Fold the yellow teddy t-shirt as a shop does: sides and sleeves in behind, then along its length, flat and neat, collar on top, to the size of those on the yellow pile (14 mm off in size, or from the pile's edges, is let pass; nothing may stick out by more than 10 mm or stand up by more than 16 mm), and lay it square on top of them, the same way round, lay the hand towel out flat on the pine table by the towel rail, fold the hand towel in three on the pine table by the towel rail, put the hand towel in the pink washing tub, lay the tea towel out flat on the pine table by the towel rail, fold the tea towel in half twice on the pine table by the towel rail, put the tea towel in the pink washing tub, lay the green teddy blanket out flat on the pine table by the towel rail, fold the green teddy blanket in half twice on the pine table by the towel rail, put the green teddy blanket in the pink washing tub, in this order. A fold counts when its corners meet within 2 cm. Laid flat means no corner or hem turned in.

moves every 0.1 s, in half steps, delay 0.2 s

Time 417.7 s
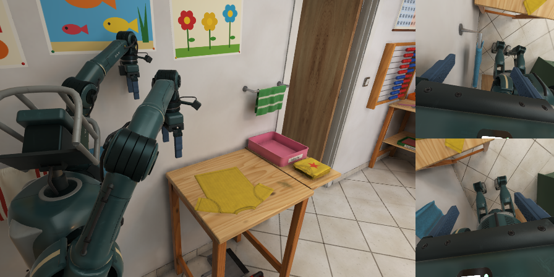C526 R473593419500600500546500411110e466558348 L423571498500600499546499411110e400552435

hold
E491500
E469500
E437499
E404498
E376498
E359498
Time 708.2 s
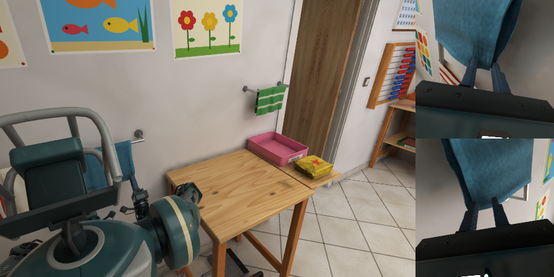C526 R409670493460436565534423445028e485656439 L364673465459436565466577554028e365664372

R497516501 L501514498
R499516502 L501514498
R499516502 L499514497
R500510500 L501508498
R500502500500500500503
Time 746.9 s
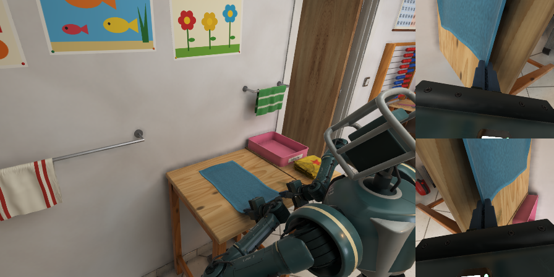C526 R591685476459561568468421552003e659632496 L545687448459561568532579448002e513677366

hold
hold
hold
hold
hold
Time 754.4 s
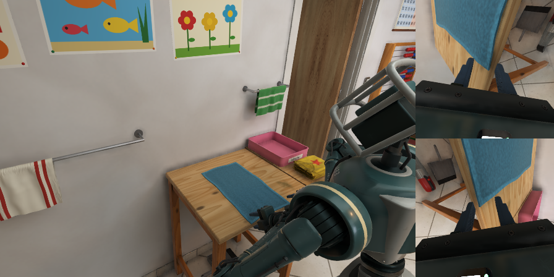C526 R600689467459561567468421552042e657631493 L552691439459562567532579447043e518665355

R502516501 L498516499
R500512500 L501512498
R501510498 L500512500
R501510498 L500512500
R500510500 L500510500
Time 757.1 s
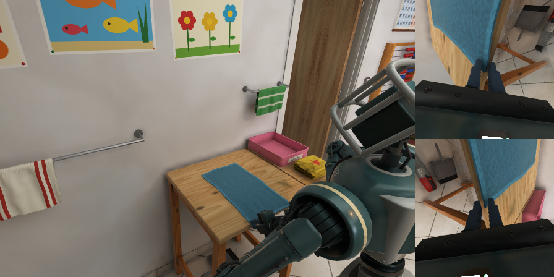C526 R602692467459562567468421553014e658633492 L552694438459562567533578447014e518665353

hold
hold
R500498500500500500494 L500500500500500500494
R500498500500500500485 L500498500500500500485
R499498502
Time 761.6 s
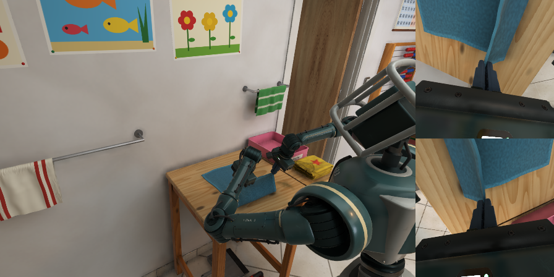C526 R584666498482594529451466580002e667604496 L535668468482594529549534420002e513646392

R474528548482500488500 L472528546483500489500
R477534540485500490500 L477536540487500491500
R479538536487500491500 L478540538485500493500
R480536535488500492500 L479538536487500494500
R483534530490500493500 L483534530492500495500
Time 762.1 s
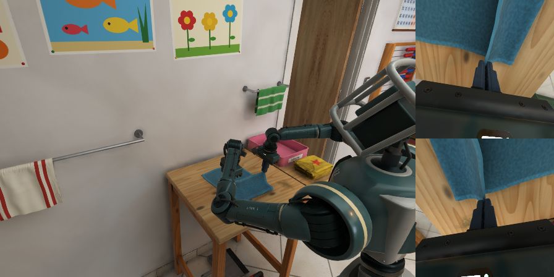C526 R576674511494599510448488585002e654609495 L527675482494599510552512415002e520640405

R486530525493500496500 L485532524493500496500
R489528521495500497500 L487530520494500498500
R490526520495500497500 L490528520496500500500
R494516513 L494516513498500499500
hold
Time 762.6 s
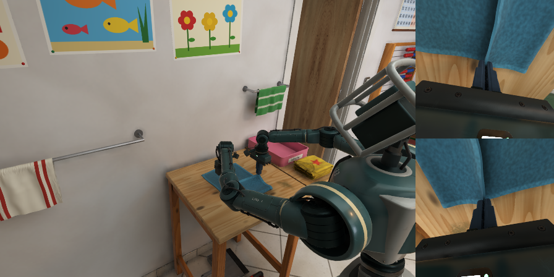C526 R572683519500600500448499585002e640617491 L523685490499600500552500415002e529635416

L500500500
hold
R498500503
R493500510 L498500503
R489500514 L495500508
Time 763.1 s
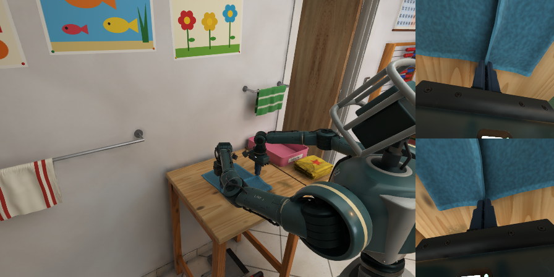C526 R571685520500600500448500585002e639617491 L522686491500600500552500415002e530635417

R486500517 L493500510
R485500519 L495500511
R487500520 L495500511
R488502518 L495502511
R491506513 L496506509
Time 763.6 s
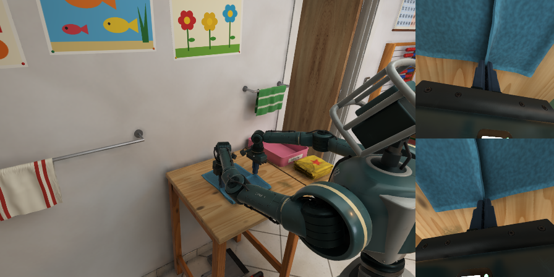C526 R568685524500600500448500585002e633618488 L521686493500600500552500414002e532632419

R493510507 L496510507
R496512507 L497514505
R496514507 L497514505
R495514508 L497512505
R496512507 L497512505
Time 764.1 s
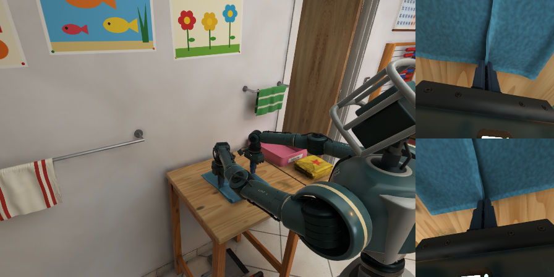C526 R566687528500600500448500585002e626620483 L520688495500600500552500415002e536630422

hold
R499502502
hold
hold
hold
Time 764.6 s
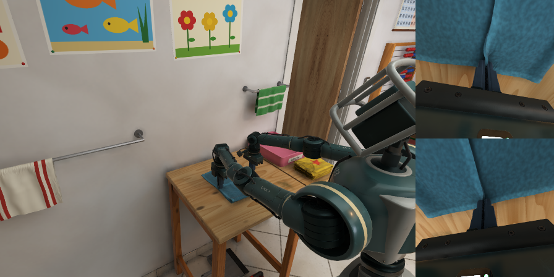C526 R566689529500600500448500585002e620622478 L519691496500600500552500414002e539628425

R500500500499500502510 L499500502500500500510
R500498500499500502518 L499500502500500500517
R499498502500500500500 L499498502
R499498502500500500527 L499498502500500500511
R498494499 L498494503
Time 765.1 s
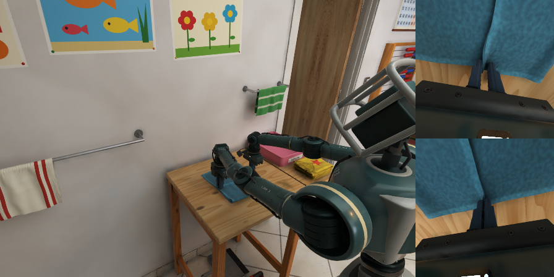C526 R566689529500600500448500585002e620622479 L519691497500600500552500415017e540628425

R503488499500500500534 L498488503500500500510
R502486501 L501484503
R501486498500500500523 L500486500500500500508
R504486491 L504486493
R513484484501500498512 L511486483498500499507
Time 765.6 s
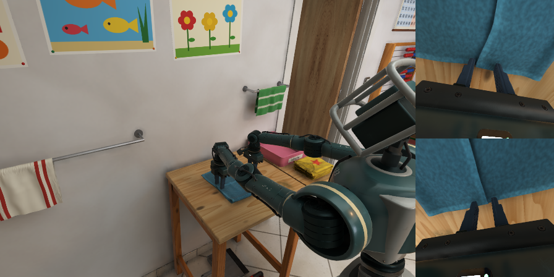C526 R565687529500600500448500585035e622620480 L519688497500600500552500414042e540626426

R515484476e551480535 L512484477
R514482471e547478530 L515482474
R511486479 L511486479
R507494490 L507494490
hold
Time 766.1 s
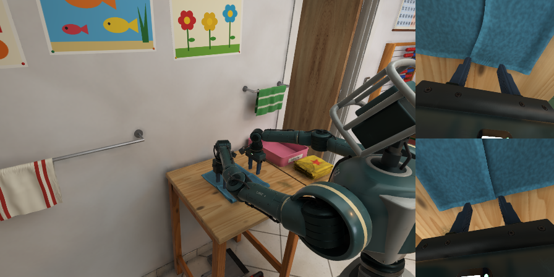C526 R568682524500600501448499585052e633616488 L521684493500600499552500414052e532632419

hold
R500500496498500499507 L502500497500500500507
R516502472 L516500475
R532504447500500500514 L531504449500500500512
R541504436 L541506433e461546442
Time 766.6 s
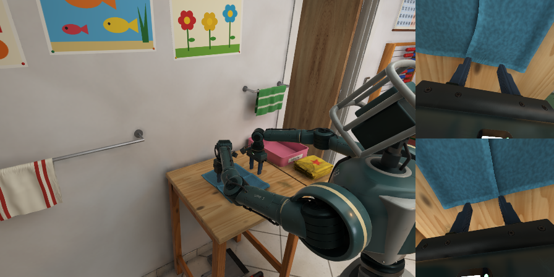C526 R569682523500600500448500585052e635616489 L522683491500600499552499415053e530634418

R541506433500500500507 L542504432500500500507
R539506432 L541506433
R541506433498500499507 L540506435498500499507e474528452
R541504433e544492509 L541504436e467508455
R538504437e537492505 L539504440e465496458
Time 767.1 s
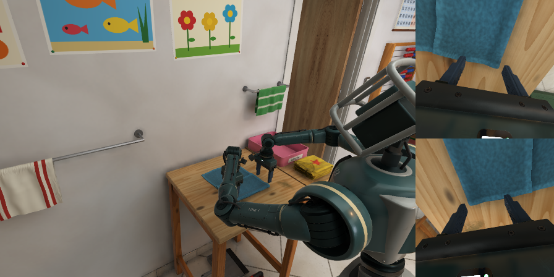C526 R578683507500600500448500585073e651614495 L532684475499600500552501414072e521645403

R523502460e522496502 L524504459e479494474
hold
R500502500
R500502500500500500500
R500500500
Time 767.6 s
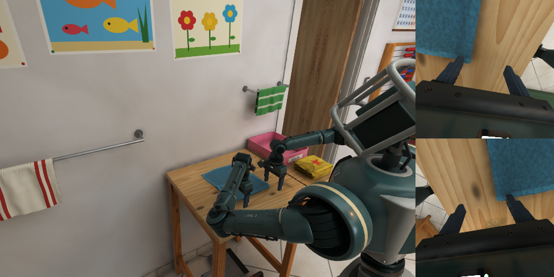C526 R585683494500600500448500585080e659613496 L540685463499600500552500415079e515646395

L502500501
R496508502498500499500 L498508506498500499500
R492514505497500498500 L494516513497500498500
R491518506495500497500 L490518515497500498500
R492518505 L492518512497500498500
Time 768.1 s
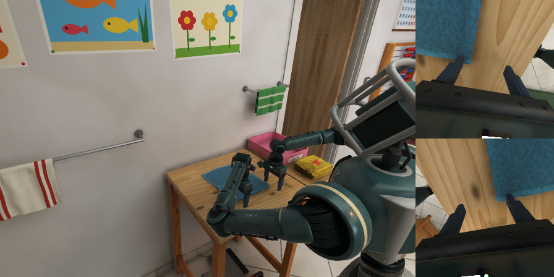C526 R585684495500600500448501585080e658614496 L540686464500600499552499415079e515646396

R494516501498500499500 L498514506
R499512497 L502510501
R502510497 L502510497
R502510497 L500510496
R503510495 L500510496
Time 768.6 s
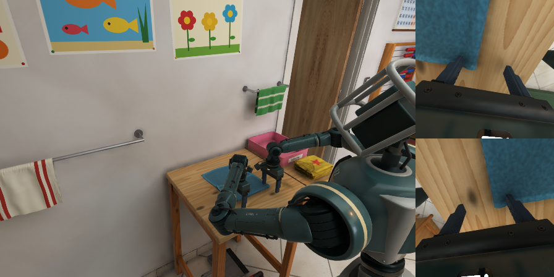C526 R583689495502600497448504585080e656616495 L538690466502600496552496415079e517646398

R503508495 L502510497
hold
L501504498
R500502500
hold
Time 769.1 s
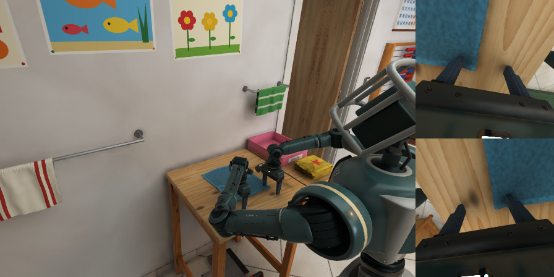C526 R584691494502600497448503585080e656617495 L539692466501600497552497415080e517647396

R501502498 L503504495
R508502488 L510504485
R516502475 L516502475
R522502466 L520502465
R524502463500500500500 L523504460
R523502460e519492503 L524504459
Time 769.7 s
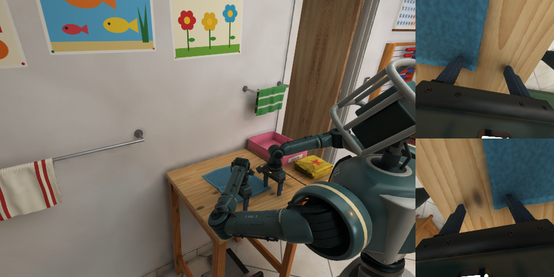C526 R586691492502600497448503585080e658617495 L540692463501600497552497414080e516648395

R524502459500500500500 L524504459
R526500460 L524504459500500500500e485498476
R525500461500500500500 L525504457e481488478
R525502461 L525504457e485494479
R524504463502500501500 L523504460500498500500
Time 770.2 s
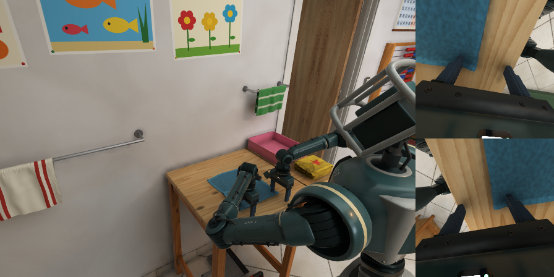C526 R592691481501600498448502585080e663616496 L547692453500600498552498414080e514651388

R518508471515500507500 L518510469512498508500
R513512480526500515500 L512516477524500515500
R510512485530500520500 L510516480529500518500
R509512487530500520497 L509516482529500518497
R508512488531500518500 L507516485529500518500
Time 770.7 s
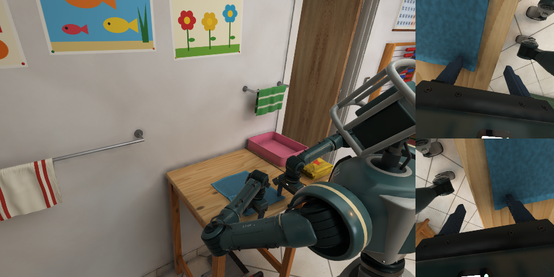C526 R597692473495599509448490585080e667617496 L552693444494599509552510415080e511651381

R506512487531500518495 L506516487531500518497
R505510489530500520500 L506516487531500518500
R505508489532500521493 L508514488530500520493
R504508491532500521500 L505512492530500520500
R503506492533498519494e477536492 L505512492530500517493
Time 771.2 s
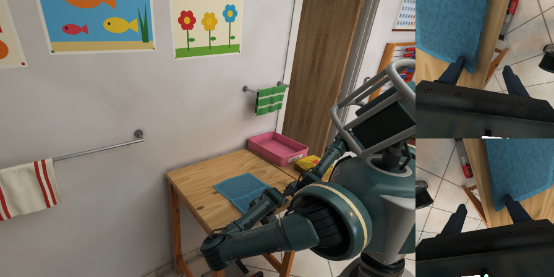C526 R600695469478590537453457577075e666622495 L554696441477590537547543423075e511655372

R503504495533498519500e472534489 L503510492530500517500
R504502493530500520494 L504510491529500518493
R502500494525500516500 L504506493525500516500
R502500494522500514495 L504506493520500513494
R500498496520500513500e490536486 L503504495518500512500
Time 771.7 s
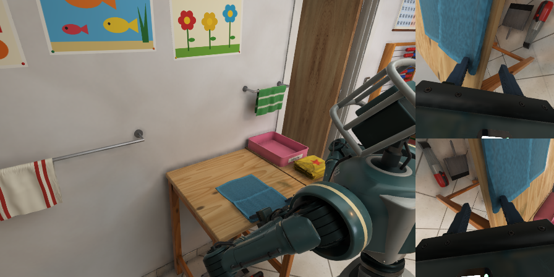C526 R601697467463570561463429560057e660632493 L554698440463570561536571440057e513659365

R502498497520500510494e501542484 L504504493518500512493
R502498497520500510500e509544482 L503502495520500510500
R503498495518500512500e512542482 L503504495516500508500
R502500497512500508500 L500504496510500507500
hold
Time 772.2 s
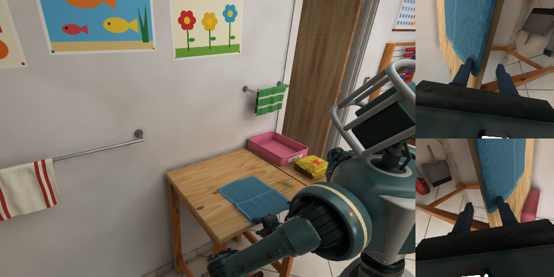C526 R601696466456553573473415545046e659642489 L555697439455552573527586456047e515663361

L501504498
hold
R500498500500500500492 L500502500498500499491
R499494502e510502499 L499496502
R497488505500500500484e516502501 L496492502498500499485
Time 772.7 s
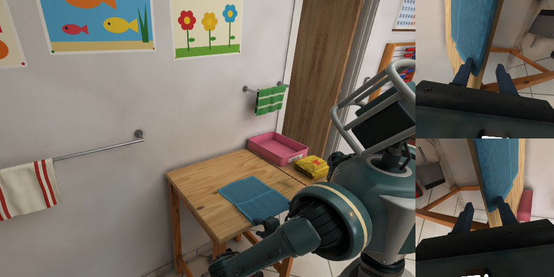C526 R602696465454547575475412540046e659646487 L556697438454547575524588460044e516664361

R496486507e516502501 L496490502
R497486505500500500493e515500503 L496490502497500501492
R498486503e514502500 L497488505
R498488503500500500493e516504498 L498488503500500500493
R498488503e516504498 L498486503
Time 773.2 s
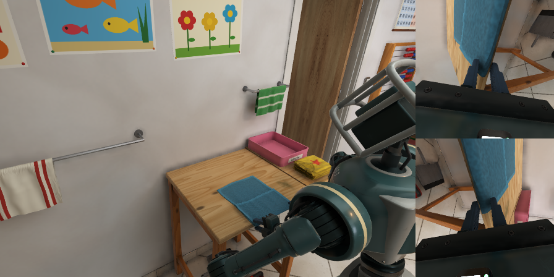C526 R601693467454547575476412540023e662646487 L555694439454547575524588460023e515663361

R498488503e513502499 L496488502500500500497
Re507502500 L499492502500500500492
R500498500
L500500500500500500507
R500500500500500500492 L499500502500500500497
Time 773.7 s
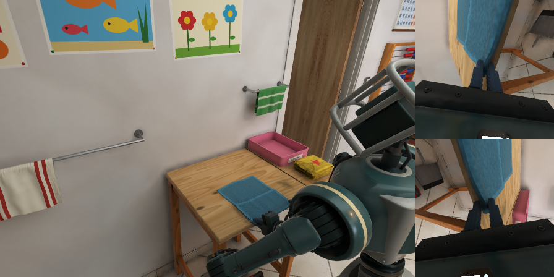C526 R601690467454547575475412540016e666647487 L555692440454547575524588460008e515662362

R499500502e507504497 L499500502500498500493
Re510508495
R500500500
hold
hold
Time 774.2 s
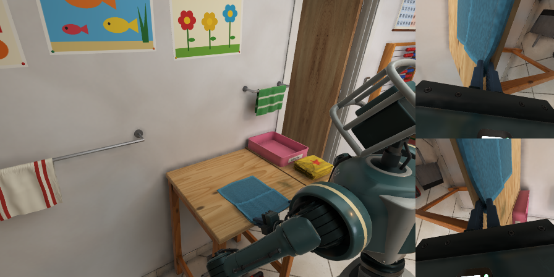C526 R601690467454547575476412540009e667648486 L554692440453547575524588460007e515662362

hold
Re509506497
R500498500
L500500500
hold
R499500502
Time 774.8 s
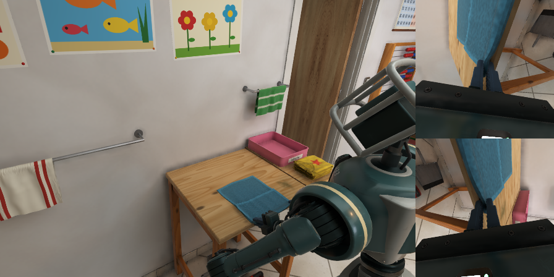C526 R601690467454547575475412540009e668649486 L554692440453547575524588460007e515662362

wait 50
R493480510493500496500 L496478509493502496500
R487460520487500491500 L490460520487500491500
R484458525483500489500 L484456525482500488500e482474531
R483464527482500488500 L483462527480500487500e481472533
R483466527480500487500 L484464525480500490500e484472532
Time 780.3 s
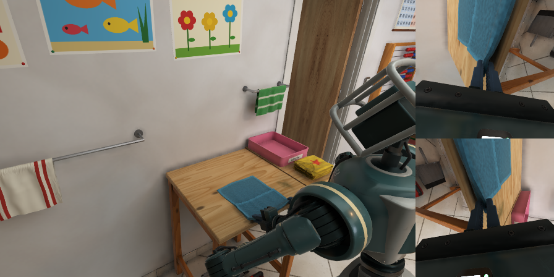C526 R599686470456552573473415544009e669645488 L553687442455552573527585456007e513660364

R482466529480500487500 L484466525480500490500
R481468533478500486500 L482466531478500486500
R478468538475500486500 L479466536476500485500
R476468541475500486500 L478468538476500485500
R474470540476500485500 L476470537476500485500
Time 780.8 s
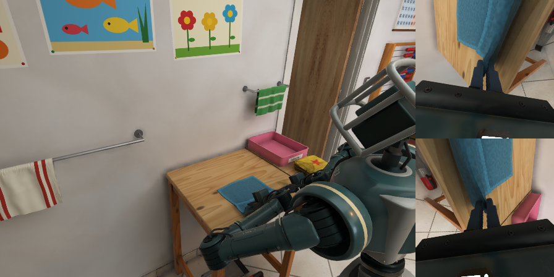C526 R594676477463569562463428559009e672634492 L549678449462569561536572441007e509653373

R473478542476500485500 L475476539475500484500
R471486545475500484500 L475484543475500484500
R470490547474500485500 L473488545475500484500
R469490549474500485500 L471490545474500485500
R467500550475500484500 L470498547474500485500
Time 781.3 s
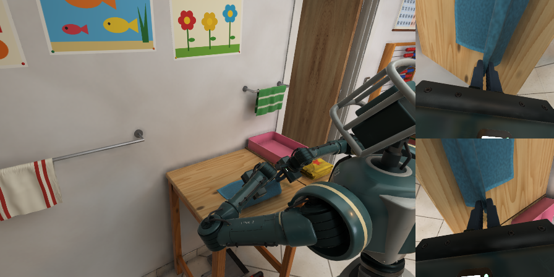C526 R587669489474586544455449573009e670625495 L542671460473586543545551426007e509645384

R465510554475500484500 L470510550475500484500
R465516554474500485500 L467516550475500484500
R465518554474500485500 L467516550476500485500
R471522548480500487500 L472522544482500488500
R476528541485502490500 L475530539485500493500
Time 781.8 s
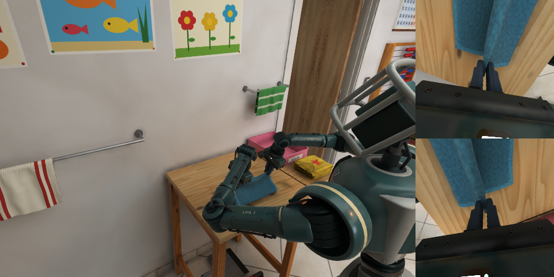C526 R578670503487597521449475583009e660623495 L534672473487597520551524417007e512640396

R476532537488502492500 L477534535487500494500
R476532537488500492500 L478532534488500492500
R480528530490500493500 L481530526490500493500
R486524525493500496500 L484526521492500497500
R488524523497500498500 L488522518494500498500
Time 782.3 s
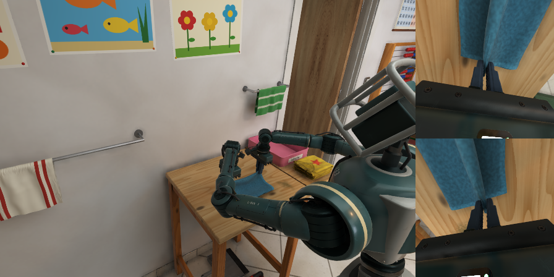C526 R571678514497600505448494585009e645624492 L527679484497600505552506415007e520636408

R487522520497500498500 L490522520497500498500
R491514513 L492514512
hold
R500500500500500500500
L500500500
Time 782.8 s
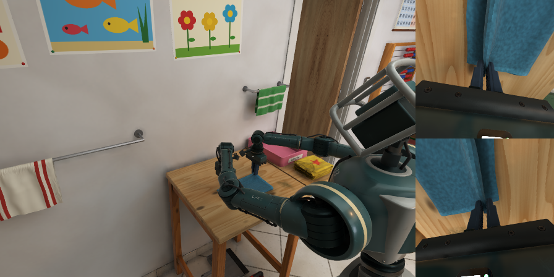C526 R567683520500600500448500585009e635625488 L524685488500600499552499414007e526634414

R500500500
hold
hold
hold
R497502505 L497502505
R493504510 L495506508
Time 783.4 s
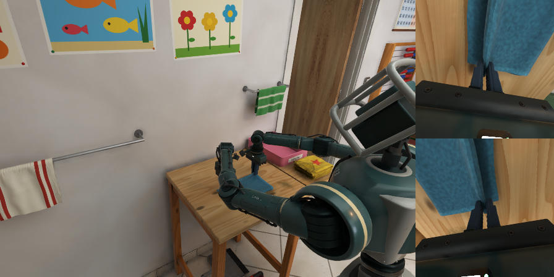C526 R567683520500600500448500585009e635625488 L524685488500600500552500414007e525634414

R491506511 L493506510
R491506511 L492506509
R493508507 L495506508
R496510507 L497510505
R497512505 L497512505
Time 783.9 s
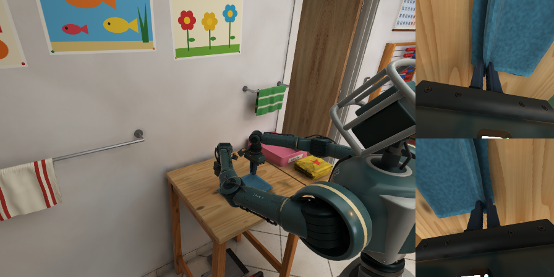C526 R565685522500600500448500585009e631625486 L522686490500600500552500415007e527633416

R498510503 L498512503
R498510503 L498510503
R498510503 L498510503
hold
hold
